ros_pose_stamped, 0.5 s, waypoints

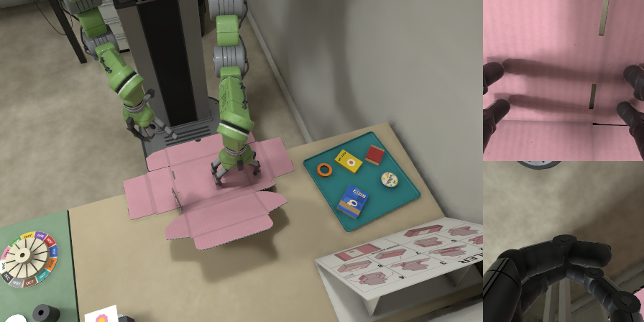R 300 -151 782, 1 -1 -100, 65 76 0, 66, tips 18 22 112, 18 104 128, -18 7 144, -18 -4 144. L 538 87 803, -1 0 -100, -2 100 0, 100, tips 18 58 147, 18 -58 147, -18 -58 147, -18 59 147. Base. Camera 1039 -62 1826, -46 15 -88, 30 95 1
right_pose: {position: {x: 0.3000, y: -0.1512, z: 0.7819}, orientation: {x: 0.348, y: 0.938, z: -0.001, w: 0.005}}
right_gripper: {position: 0.0661}
right_thumb: {thumb_x: 0.0184, thumb_y: 0.0222, thumb_z: 0.1116}
right_index: {index_x: 0.0184, index_y: 0.1043, index_z: 0.1276}
right_middle: {middle_x: -0.0184, middle_y: 0.0072, middle_z: 0.1445}
right_ring: {ring_x: -0.0184, ring_y: -0.0039, ring_z: 0.1443}
left_pose: {position: {x: 0.5383, y: 0.0869, z: 0.8028}, orientation: {x: 0.011, y: -1.000, z: 0.002, w: 0.003}}
left_gripper: {position: 0.0995}
left_thumb: {thumb_x: 0.0184, thumb_y: 0.0577, thumb_z: 0.1468}
left_index: {index_x: 0.0184, index_y: -0.0578, index_z: 0.1469}
left_middle: {middle_x: -0.0184, middle_y: -0.0577, middle_z: 0.1465}
left_ring: {ring_x: -0.0184, ring_y: 0.0586, ring_z: 0.1466}
base: {forward: 0.0000, left: 0.0000, turn_left: 0.000}

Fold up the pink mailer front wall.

right_pose: {position: {x: 0.3142, y: -0.0654, z: 0.7438}, orientation: {x: 0.376, y: 0.927, z: 0.001, w: -0.001}}
right_gripper: {position: 0.0659}
right_thumb: {thumb_x: 0.0184, thumb_y: 0.0221, thumb_z: 0.1121}
right_index: {index_x: 0.0184, index_y: 0.1048, index_z: 0.1271}
right_middle: {middle_x: -0.0184, middle_y: -0.0039, middle_z: 0.1390}
right_ring: {ring_x: -0.0184, ring_y: 0.0091, ring_z: 0.1374}
left_pose: {position: {x: 0.5378, y: 0.0856, z: 0.7874}, orientation: {x: 0.008, y: -1.000, z: 0.002, w: 0.001}}
left_gripper: {position: 0.0998}
left_thumb: {thumb_x: 0.0184, thumb_y: 0.0578, thumb_z: 0.1468}
left_index: {index_x: 0.0184, index_y: -0.0582, index_z: 0.1468}
left_middle: {middle_x: -0.0184, middle_y: -0.0585, middle_z: 0.1469}
left_ring: {ring_x: -0.0184, ring_y: 0.0569, ring_z: 0.1471}
